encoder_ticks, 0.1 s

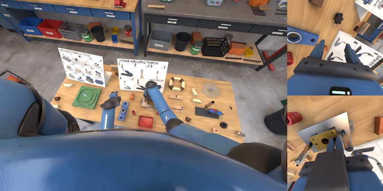R joints -31 18 67 0 -85 -139, 477 25 63, 0 1 -100, 16 99 1, 9. L joints 11 -24 116 0 -52 -80, 422 282 136, 63 12 -77, 71 31 63, 65. Torso joints 838. Base. Camera 92 11 923, 43 7 -90, 17 -99 0
1693,2256,2810,2050,1081,462,9,2172,1775,3364,2045,1459,1140,65,838,0,0,2048

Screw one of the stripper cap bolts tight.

1695,2249,2823,2048,1077,791,0,2172,1774,3364,2046,1459,1140,65,838,0,0,2048
